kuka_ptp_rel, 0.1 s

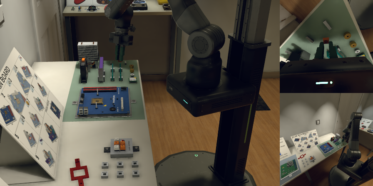R joints 58 45 92 17 46 -107, 291 -402 45, 17 13 -98, -59 81 0, 14. Torso joints 434. Base. Camera 829 1122 705, -35 -81 -47, -92 39 0

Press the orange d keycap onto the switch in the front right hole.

PTP_REL {A1 -2.00, A2 -2.50, A3 2.04, A4 -0.24, A5 0.75, A6 -1.31}
GRIP(11.4)
